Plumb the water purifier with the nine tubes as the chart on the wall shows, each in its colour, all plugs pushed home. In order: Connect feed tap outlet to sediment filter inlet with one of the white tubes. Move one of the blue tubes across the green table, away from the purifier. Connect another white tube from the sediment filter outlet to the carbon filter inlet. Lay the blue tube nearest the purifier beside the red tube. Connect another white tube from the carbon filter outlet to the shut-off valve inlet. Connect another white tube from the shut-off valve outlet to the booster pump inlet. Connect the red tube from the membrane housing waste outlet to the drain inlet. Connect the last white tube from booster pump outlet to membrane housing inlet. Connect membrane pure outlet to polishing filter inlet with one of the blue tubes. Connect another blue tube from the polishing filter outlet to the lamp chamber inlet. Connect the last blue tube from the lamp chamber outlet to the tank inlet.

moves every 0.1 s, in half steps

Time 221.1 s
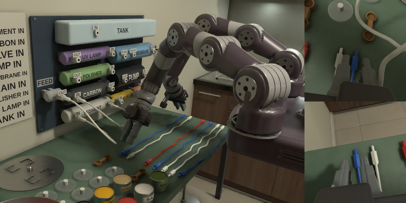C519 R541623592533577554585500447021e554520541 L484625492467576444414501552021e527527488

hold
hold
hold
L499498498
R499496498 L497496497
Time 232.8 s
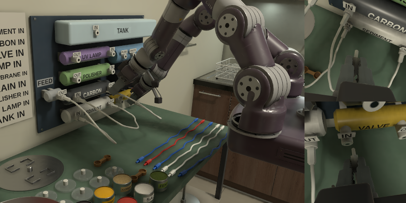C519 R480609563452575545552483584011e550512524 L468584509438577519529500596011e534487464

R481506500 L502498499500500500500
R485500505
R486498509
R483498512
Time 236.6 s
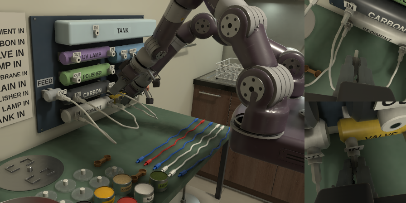C519 R473610565455576547556483581011e546519524 L469584509438576519529500596011e534488464

hold
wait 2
R483500512
R492500507502494506500
R504498501502488506500
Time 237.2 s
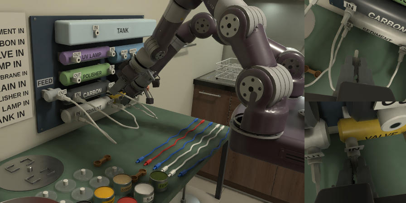C519 R474610565454576547555483582011e546518524 L469584509438576519529500596011e534488464

R506498500
R506498498
hold
hold
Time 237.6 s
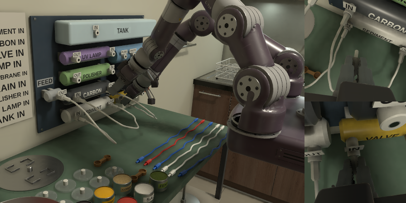C519 R474610565451575545552483584011e547517525 L468584509439577519529500596011e534487464

L504498499
hold
hold
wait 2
R494498508498502492500
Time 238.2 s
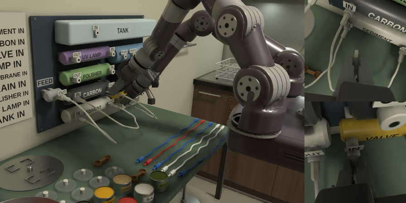C519 R474610565452575545552483584011e547517525 L468584509439577519529500596011e534487464

R483498514494500489500
R480500517500494500500
R480502517508488512500
R480502515509494516500
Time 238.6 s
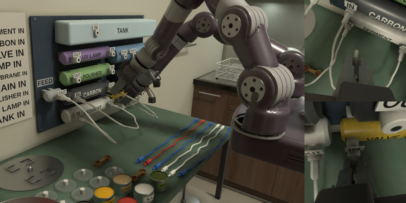C519 R474610565451576543548482586011e547519526 L469583508438576519529500596011e534488464

R479502513508504516500
R479500513504514507500
R478498511499516496500
R480500511497512497500
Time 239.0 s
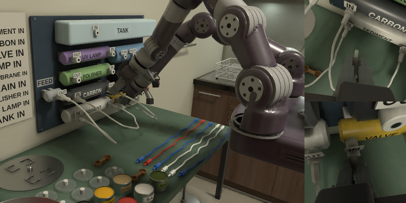C519 R473610565456576548556482581011e546519524 L469584509438576519529500596011e534488464

hold
hold
hold
hold
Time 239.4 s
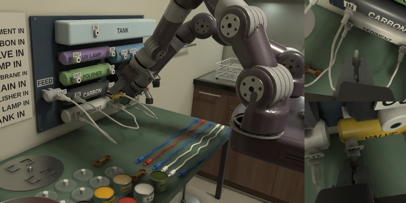C519 R473610565455576548556482581011e546519524 L469584509438576519529500596011e534488464

hold
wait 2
R494500506502494506500
R504500501502488506500
R506498498501490502500
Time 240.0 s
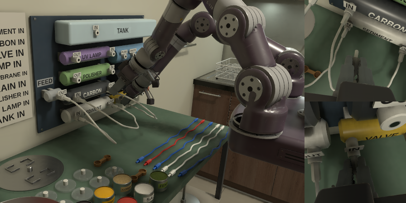C519 R474610565452575546553483583011e547518525 L468584509439577519529500596011e534488464

R506498498
hold
hold
hold
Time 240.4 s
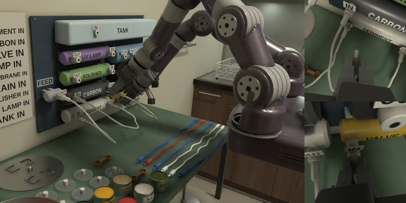C519 R474610565451575545552483584011e547517525 L468584509439577519529500596011e534487464

hold
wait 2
R506498498500500500510
hold
hold
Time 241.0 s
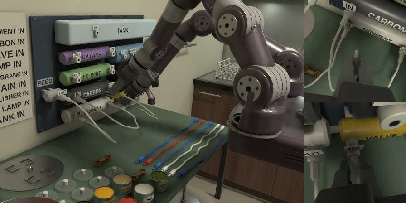C519 R474610565452575545552483584021e547517525 L468584509439577519529500596011e534487464

hold
R505494496 L500500500
R523470486501502502500 L495502504500504500500
R544446479499504503500 L490506509500510500500
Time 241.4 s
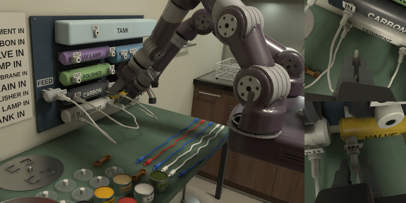C519 R476608564451575545552483584021e548514524 L468584510439577519530500595011e534488464

R567446493495514504500 L496508527500514500500
R582460513493522504500 L504506549501514502500
R589470528491528505500 L509504565501514502500
R590474531490530508500 L512504570502514499500
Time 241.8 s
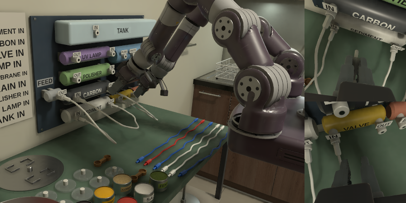C519 R489600564454575548561488578021e556501524 L467586517440577524538500592011e532491468

R588474530492530507500 L514504569502514499500
R587472528492530507500 L514502569501514502500
R589472528492530507500e536458513 L513500565501516502500e500518519
R583474528494528506500 L511500560503516501500
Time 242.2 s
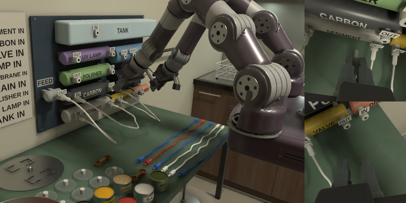C519 R509593572461576552579498562021e565491526 L470588533444577531549501587011e533496474

R554484518497520503500 L506498538502512499500
hold
R504498499500502500500
hold
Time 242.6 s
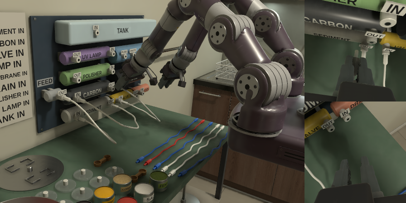C519 R516591574464576554584500555021e568488527 L470588538446577534553500585011e532498475

L503498497
hold
hold
hold
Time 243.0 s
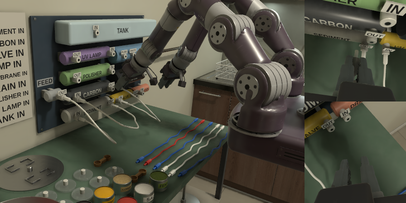C519 R516591574465576554584500555021e568488527 L470588538446577534553500585011e532498475

hold
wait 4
L502510514501498502500
L502522531503498503500
L502526539
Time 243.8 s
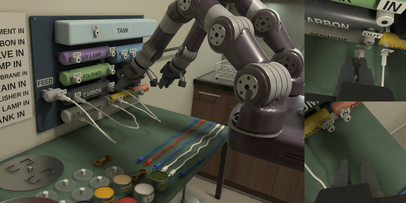C519 R516591574465576554584500555021e568488527 L471590540445576534553500585011e532501478

L500522538503500503500
L496512527
L492504515
L489498510501500502500
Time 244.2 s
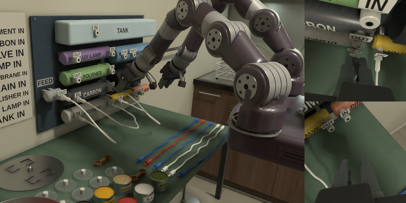C519 R516591574465576554584500555021e568488527 L469594548444575535552500585011e532507482

L485500507
L482498508
L478496511
L473494513499498498500
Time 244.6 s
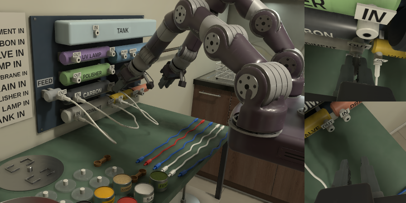C519 R516591574464576554584500555021e568488527 L467594550444575534552500585011e530510483

L469494514499498498500
R496500499 L471496514503496503500
L478496511505494509500
L478496509508498512500
